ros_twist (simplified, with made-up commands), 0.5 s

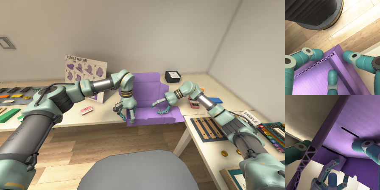R 530 -150 46, 3 81 -58, -100 5 1, 73, tips 0 -45 147, 38 22 147, -38 22 146. L 450 23 48, -28 0 -96, 13 99 -3, 36, tips 0 28 145, 25 -11 145, -21 -12 145. Base. Head -7 40. Camera 106 -11 515, 76 -9 -65, -12 -99 0

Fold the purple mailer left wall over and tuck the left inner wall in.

right_twist: {linear: {x: 0.000, y: 0.000, z: 0.000}, angular: {x: 0.00, y: 0.00, z: 0.00}}
right_gripper: {position: 0.094}
right_thumb: {thumb_x: 0.000, thumb_y: 0.003, thumb_z: -0.004}
right_index: {index_x: 0.000, index_y: 0.000, index_z: 0.000}
right_middle: {middle_x: 0.000, middle_y: 0.000, middle_z: 0.000}
left_twist: {linear: {x: -0.010, y: 0.013, z: 0.003}, angular: {x: -0.05, y: -0.33, z: -0.27}}
left_gripper: {position: 0.000}
left_thumb: {thumb_x: 0.000, thumb_y: -0.071, thumb_z: -0.036}
left_index: {index_x: -0.074, index_y: 0.046, index_z: -0.055}
left_middle: {middle_x: 0.049, middle_y: 0.031, middle_z: -0.024}
cmd_vel: {linear: {x: 0.000, y: 0.000}, angular: {z: 0.000}}
head: {pan: 0.00, tilt: 0.00}
